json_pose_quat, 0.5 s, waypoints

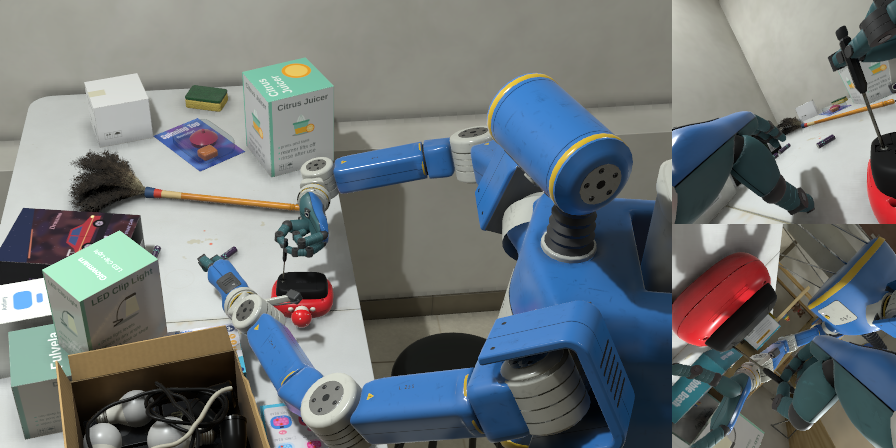R 524 -303 139, 65 76 1, -76 65 0, 0, tips 16 38 105, 19 54 108, 7 45 63. L 634 -289 51, 21 -62 -76, -65 49 -58, 85, tips 15 3 124, 21 -97 125, 4 -97 125. Base. Camera 262 1217 1363, 8 -79 -60, -99 -11 0
{"right": {"position": [0.524, -0.303, 0.139], "rotation": [0.644, -0.293, 0.640, 0.298], "gripper": 0.000, "thumb": [0.016, 0.038, 0.105], "index": [0.019, 0.054, 0.108], "middle": [0.007, 0.045, 0.063]}, "left": {"position": [0.634, -0.289, 0.051], "rotation": [0.027, 0.369, -0.862, 0.348], "gripper": 0.085, "thumb": [0.015, 0.003, 0.124], "index": [0.021, -0.097, 0.125], "middle": [0.004, -0.097, 0.125]}, "base": [0.000, 0.000, 0.000]}

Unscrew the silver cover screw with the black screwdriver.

{"right": {"position": [0.523, -0.303, 0.135], "rotation": [0.578, -0.407, 0.575, 0.412], "thumb": [0.021, 0.058, 0.093], "index": [0.024, 0.033, 0.090], "middle": [0.007, 0.045, 0.064]}, "left": {"position": [0.635, -0.290, 0.050], "rotation": [0.027, 0.369, -0.862, 0.347]}}
